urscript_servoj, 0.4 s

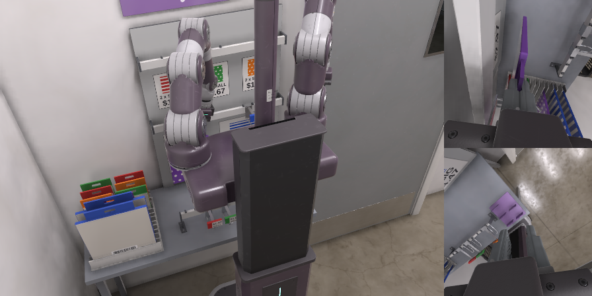R joints 37 7 15 128 0 29 -7, 279 -356 462, 0 0 -100, -49 -87 0, 26. L joints -24 35 27 94 -28 31 -40, 425 84 337, 4 25 -97, -100 -1 -4, 5. Torso joints 890. Base. Camera -790 313 1184, 77 -20 -61, -30 -95 -6
servoj([0.6496, 0.1171, 0.2703, 2.2418, -0.0076, 0.5109, -0.1292]) # right
rq_move(186) # right
servoj([-0.4203, 0.6120, 0.4651, 1.6487, -0.4883, 0.5346, -0.7026]) # left
rq_move(243) # left
set_torso([0.890])
set_base([0.000, 0.000, 0.0000])

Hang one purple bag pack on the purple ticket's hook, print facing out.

servoj([0.6485, 0.1176, 0.2701, 2.2411, -0.0083, 0.5111, -0.1276]) # right
servoj([-0.4180, 0.6147, 0.4657, 1.6468, -0.4908, 0.5348, -0.7032]) # left
rq_move(202) # left
